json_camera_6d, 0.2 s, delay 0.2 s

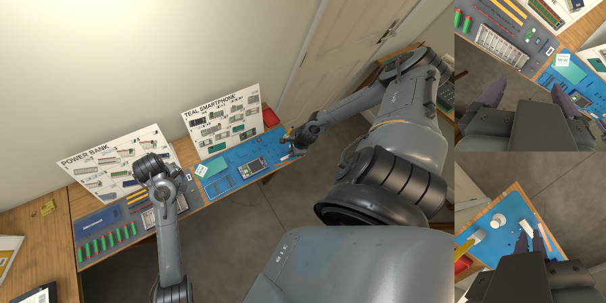R 352 13 924, 0 41 91, 5 91 -41, 14. L -219 130 664, 0 41 91, 62 -72 32, 94. Base. Head -52 66. Camera 901, 0 -41 -91
{"right": {"position": [0.352, 0.013, 0.924], "rotation": [0.999, -0.046, 0.018, 0.049, 0.912, -0.408], "gripper": 0.014}, "left": {"position": [-0.219, 0.130, 0.664], "rotation": [-0.787, -0.564, 0.251, 0.617, -0.719, 0.319], "gripper": 0.094}, "base": [0.000, 0.000, 0.000], "head": [-0.906, 1.152]}

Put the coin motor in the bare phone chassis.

{"right": {"position": [0.428, -0.016, 0.949], "rotation": [0.927, -0.344, 0.149, 0.375, 0.849, -0.372], "gripper": 0.014}, "left": {"position": [-0.219, 0.130, 0.664], "rotation": [-0.787, -0.563, 0.251, 0.617, -0.719, 0.320], "gripper": 0.094}, "base": [0.000, 0.000, 0.000], "head": [-0.905, 1.152]}
